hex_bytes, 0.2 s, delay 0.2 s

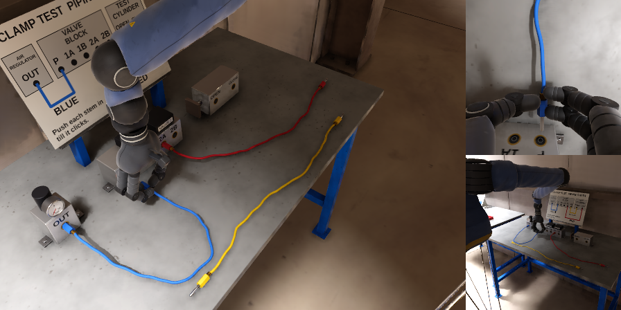R -213 768 613, 0 100 0, -59 0 -81, 4, tips 0 -16 159, 15 9 162, -15 13 161. Base. Camera 807, 0 73 69, 100 1 0

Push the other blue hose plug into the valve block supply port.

7A28067FC800800800FFF80080D8008008008008007F37F3800800800
